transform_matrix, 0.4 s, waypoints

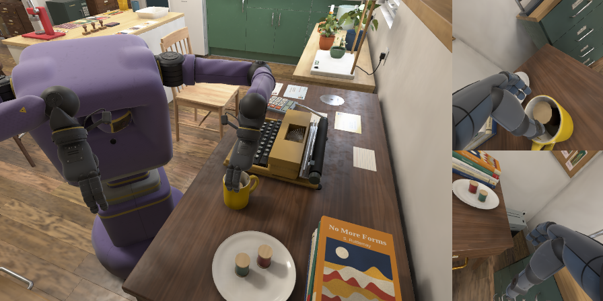R 534 -35 943, 0 0 -100, 100 0 0, 83, tips 17 -11 104, 26 92 107, 7 92 107. L 561 305 867, -4 3 -100, -76 65 5, 58, tips 17 -3 106, 26 -77 106, 7 -77 106. Camera 1016 72 1372, -72 32 -62, 41 91 0
right matrix: 0.000 1.000 -0.003 0.534 1.000 0.000 -0.002 -0.035 -0.002 -0.003 -1.000 0.943; gripper: 0.083; thumb: 0.017 -0.011 0.104; index: 0.026 0.092 0.107; middle: 0.007 0.092 0.107
left matrix: -0.647 -0.761 -0.036 0.561 -0.762 0.647 0.029 0.305 0.001 0.046 -0.999 0.867; gripper: 0.058; thumb: 0.017 -0.003 0.106; index: 0.026 -0.077 0.106; middle: 0.007 -0.077 0.106

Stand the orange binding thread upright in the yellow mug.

right matrix: 0.000 1.000 -0.002 0.534 1.000 0.000 -0.001 -0.035 -0.001 -0.002 -1.000 0.943
left matrix: -0.647 -0.763 -0.015 0.541 -0.763 0.647 0.002 0.322 0.008 0.013 -1.000 0.946
